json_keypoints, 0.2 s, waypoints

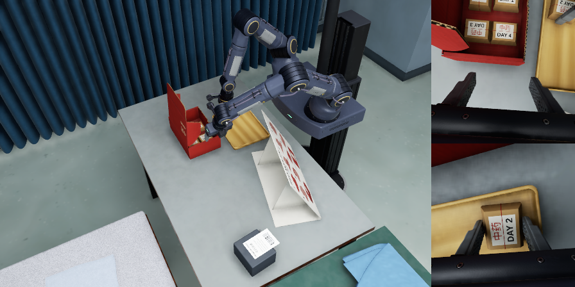R 420 -168 802, 11 -2 -99, -15 -99 0, 56. L 563 31 920, 1 -42 -91, -100 -1 -1, 80. Base. Camera 1046 1159 2132, -27 -64 -72, -89 44 -6
{"right": {"points": [407.0, -165.0, 921.0, 425.6, -130.2, 801.6, 414.1, -204.9, 801.9]}, "left": {"points": [561.7, 82.0, 1028.3, 513.5, 30.9, 919.1, 613.2, 31.5, 920.2]}, "base": [0.0, 0.0, 0.000]}

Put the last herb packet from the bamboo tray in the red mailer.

{"right": {"points": [409.3, -165.0, 972.3, 426.3, -137.8, 852.8, 417.7, -197.0, 853.1]}, "left": {"points": [562.2, 81.8, 1028.1, 514.0, 30.6, 918.8, 613.7, 31.3, 920.0]}, "base": [-0.1, 0.2, 0.000]}
